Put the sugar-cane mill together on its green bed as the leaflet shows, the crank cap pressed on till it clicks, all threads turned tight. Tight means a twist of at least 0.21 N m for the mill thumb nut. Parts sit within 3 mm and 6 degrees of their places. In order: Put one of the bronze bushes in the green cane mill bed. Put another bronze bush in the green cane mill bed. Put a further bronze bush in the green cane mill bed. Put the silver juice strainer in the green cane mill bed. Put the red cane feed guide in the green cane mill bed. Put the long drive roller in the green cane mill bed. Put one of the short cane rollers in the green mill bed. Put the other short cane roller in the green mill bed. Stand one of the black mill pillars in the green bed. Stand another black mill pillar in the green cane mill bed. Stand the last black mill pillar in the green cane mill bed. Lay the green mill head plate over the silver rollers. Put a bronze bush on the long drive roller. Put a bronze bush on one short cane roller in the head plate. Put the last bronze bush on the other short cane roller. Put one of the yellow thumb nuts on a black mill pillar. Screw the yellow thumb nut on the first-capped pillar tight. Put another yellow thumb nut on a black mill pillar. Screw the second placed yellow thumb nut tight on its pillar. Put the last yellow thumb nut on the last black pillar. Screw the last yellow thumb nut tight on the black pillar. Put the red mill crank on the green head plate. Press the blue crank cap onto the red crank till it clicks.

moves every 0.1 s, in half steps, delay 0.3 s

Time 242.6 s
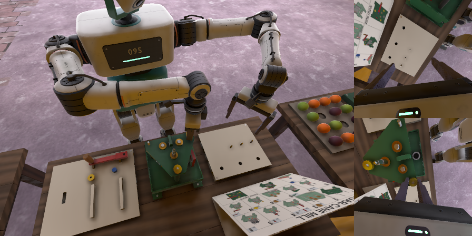C553 R517641330500600500530500595029e443571318 L577645347500600500421500561127e591573420

R498500501502610499500
R500500500502610499500
R500500500500608500500e499484504
R500500500500608500500
R500500500500610500500
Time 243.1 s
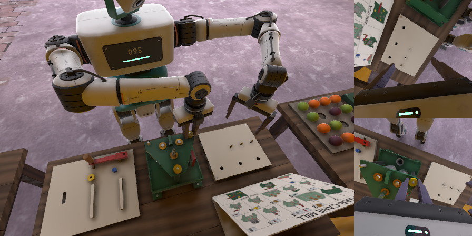C553 R517641330500600500597500523029e443568319 L577645347500600500421500561127e591573420

R500500500500610500500
R500500500500608500500
R500500500500600500500
R500500500500564500500
hold
